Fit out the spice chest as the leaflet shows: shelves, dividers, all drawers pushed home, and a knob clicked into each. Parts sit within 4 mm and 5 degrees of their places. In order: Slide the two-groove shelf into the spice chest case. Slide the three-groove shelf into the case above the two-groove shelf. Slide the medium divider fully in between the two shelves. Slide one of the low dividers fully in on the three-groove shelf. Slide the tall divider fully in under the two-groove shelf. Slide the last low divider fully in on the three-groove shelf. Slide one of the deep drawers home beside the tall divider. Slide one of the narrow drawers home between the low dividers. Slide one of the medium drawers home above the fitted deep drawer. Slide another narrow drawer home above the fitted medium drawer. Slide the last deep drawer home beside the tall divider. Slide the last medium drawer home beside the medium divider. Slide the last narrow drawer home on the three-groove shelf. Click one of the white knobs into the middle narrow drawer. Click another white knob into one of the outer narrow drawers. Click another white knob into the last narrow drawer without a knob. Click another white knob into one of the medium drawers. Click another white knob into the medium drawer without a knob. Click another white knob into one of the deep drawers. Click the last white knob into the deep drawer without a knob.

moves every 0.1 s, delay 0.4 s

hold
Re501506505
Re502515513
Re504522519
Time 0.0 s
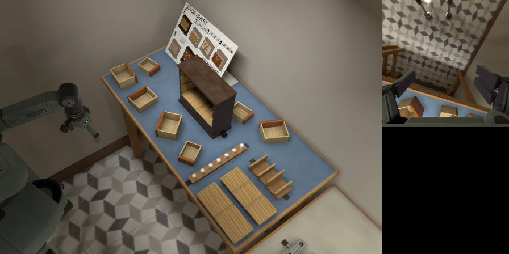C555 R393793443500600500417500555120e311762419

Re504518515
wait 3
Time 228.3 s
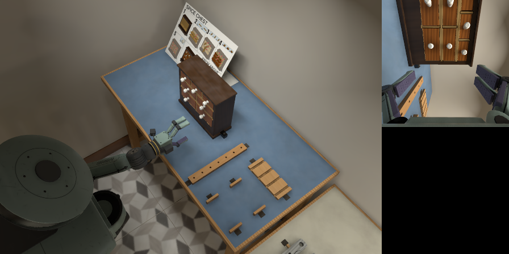C555 R497798452581501558500400500120e362822397

hold
hold
hold
hold
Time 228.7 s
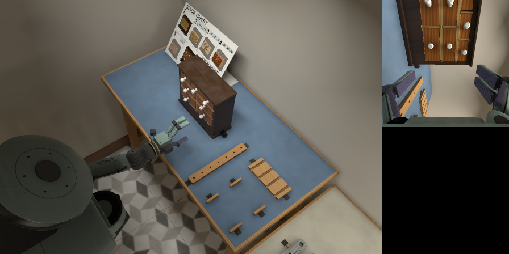C555 R497798452581501558500400500120e362822397

hold
hold
hold
hold
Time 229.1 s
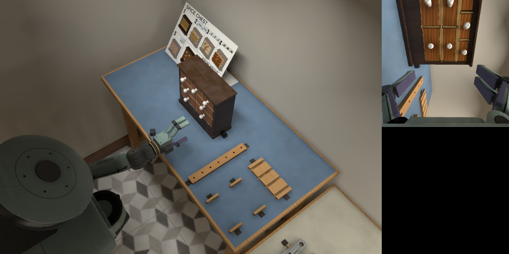C555 R497798452581501558500400500120e362822397

done
